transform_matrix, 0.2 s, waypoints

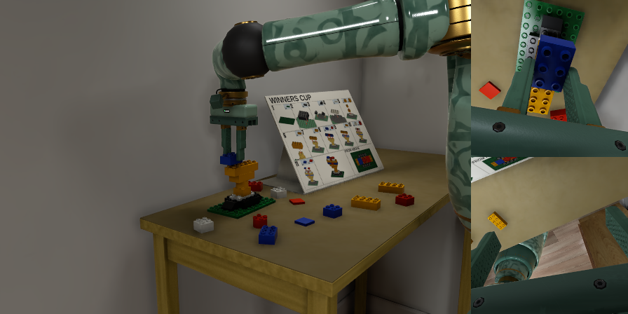R 543 -361 1188, 0 0 -100, 0 -100 0, 110. L 562 292 939, 0 2 -100, 96 27 0, 30. Base. Camera -269 876 1134, 80 -57 -19, -58 -81 -2
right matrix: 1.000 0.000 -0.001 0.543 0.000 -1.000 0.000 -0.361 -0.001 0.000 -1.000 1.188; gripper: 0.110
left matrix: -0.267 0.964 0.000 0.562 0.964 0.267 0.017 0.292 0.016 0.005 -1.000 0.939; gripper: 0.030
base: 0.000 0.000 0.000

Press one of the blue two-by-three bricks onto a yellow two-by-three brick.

right matrix: 1.000 -0.001 -0.001 0.543 -0.001 -1.000 0.001 -0.361 -0.001 -0.001 -1.000 1.188
left matrix: -0.275 0.961 0.006 0.562 0.961 0.275 0.002 0.291 0.000 0.007 -1.000 0.932; gripper: 0.000
